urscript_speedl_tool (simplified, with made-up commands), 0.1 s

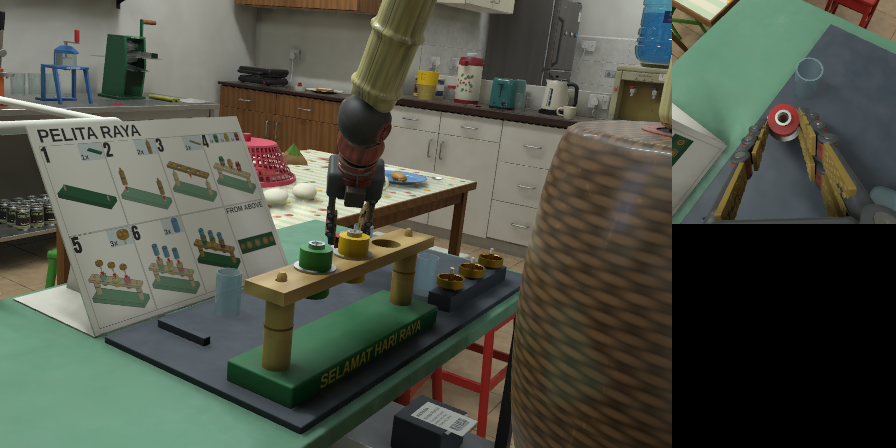R 48 334 1225, -2 82 57, 100 0 3, 38. Camera 410, 2 25 97, 100 -9 0

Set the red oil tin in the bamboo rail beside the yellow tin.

speedl(in_tool([0.019, 0.001, -0.019, 0.00, 0.00, 0.00]), a=5)
rq_move(201)
